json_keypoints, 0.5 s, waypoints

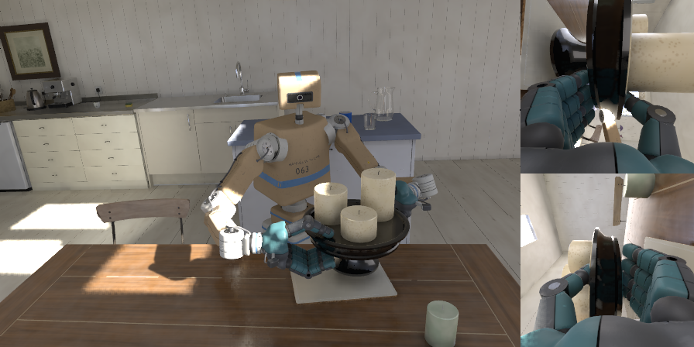R 692 -487 160, 65 76 -5, -2 -4 -100, 45, tips 0 -34 180, 43 37 184, 14 37 184, -14 37 184, -43 37 184. L 651 -238 162, -12 -99 -6, 2 -7 100, 46, tips 0 33 178, 43 -38 184, 14 -39 184, -14 -39 184, -43 -38 184. Camera 1375 -1186 736, -76 55 -34, 61 79 -7
{"right": {"points": [613.4, -577.9, 165.6, 692.4, -485.7, 192.7, 690.9, -488.4, 127.4], "thumb": [0.0, -33.8, 179.6], "index": [42.7, 37.4, 183.8], "middle": [14.2, 37.5, 183.8], "ring": [-14.2, 37.4, 183.8], "little": [-42.7, 37.4, 183.7]}, "left": {"points": [665.8, -119.4, 169.3, 651.7, -240.4, 194.4, 650.6, -236.1, 129.0], "thumb": [0.0, 32.9, 178.4], "index": [42.7, -38.5, 184.0], "middle": [14.2, -38.5, 184.0], "ring": [-14.2, -38.5, 184.0], "little": [-42.7, -38.4, 184.0]}}

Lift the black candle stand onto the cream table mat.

{"right": {"points": [582.6, -623.6, 159.0, 664.8, -535.3, 181.0, 664.2, -536.6, 130.3], "thumb": [0.0, -9.8, 171.6], "index": [42.7, 23.5, 180.6], "middle": [14.2, 23.3, 180.7], "ring": [-14.2, 22.4, 180.7], "little": [-42.7, 22.3, 180.7]}, "left": {"points": [653.2, -166.2, 163.9, 633.6, -285.8, 182.8, 633.4, -283.0, 132.2], "thumb": [0.0, 13.9, 172.4], "index": [42.7, -24.3, 180.6], "middle": [14.2, -24.3, 180.6], "ring": [-14.2, -24.3, 180.6], "little": [-42.7, -22.6, 180.5]}}
